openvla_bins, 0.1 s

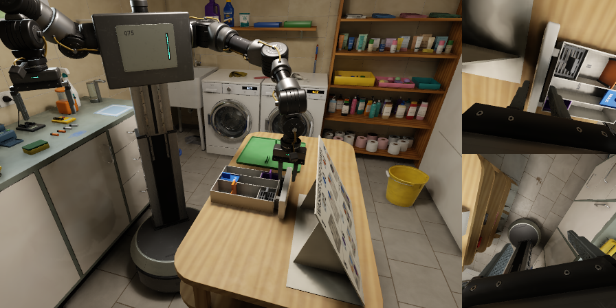R -530 -122 785, 2 88 48, -92 21 -34, 110. L 206 84 987, 1 87 49, -96 -13 26, 38. Base. Camera 1488, -2 -88 -48

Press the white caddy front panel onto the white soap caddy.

128 128 128 128 128 128 255 128 116 122 128 128 128 89 128 128 128
